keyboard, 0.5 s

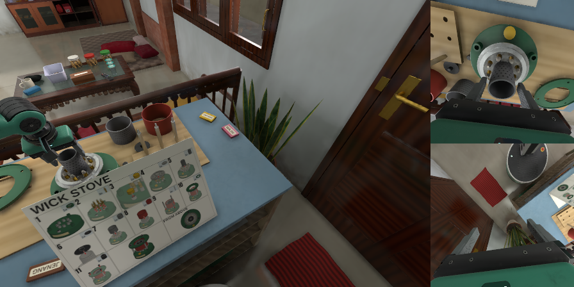R 426 134 256, 0 100 0, -100 0 0, 110. L -479 497 401, -10 98 19, -86 1 -50, 69. Base. Head 0 47. Camera 678, 0 73 68, 100 0 0

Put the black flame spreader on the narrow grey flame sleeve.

L> d8 r39 w10 k1 e3
